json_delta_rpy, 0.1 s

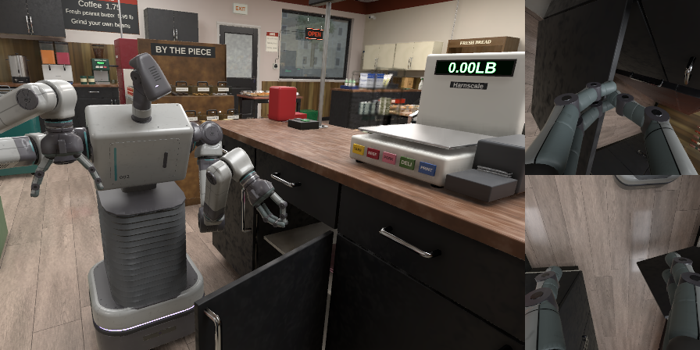R 489 -253 878, 0 0 -100, 0 100 0, 126, tips 0 -75 146, 12 74 147, -12 74 147. L 691 298 750, 62 39 -68, 58 35 73, 0, tips 0 1 143, 12 -3 145, -12 -2 146. Camera 1464 -238 1185, -82 49 -30, 50 86 3

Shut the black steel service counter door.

{"left": {"position": {"x": 24.3, "y": -3.9, "z": 1.7}, "rotation": {"roll": -0.6, "pitch": 1.1, "yaw": -1.8}, "thumb": {"thumb_x": 0.0, "thumb_y": 4.1, "thumb_z": 1.5}, "index": {"index_x": 0.0, "index_y": -3.5, "index_z": 0.9}, "middle": {"middle_x": 0.0, "middle_y": -3.4, "middle_z": 1.3}}}
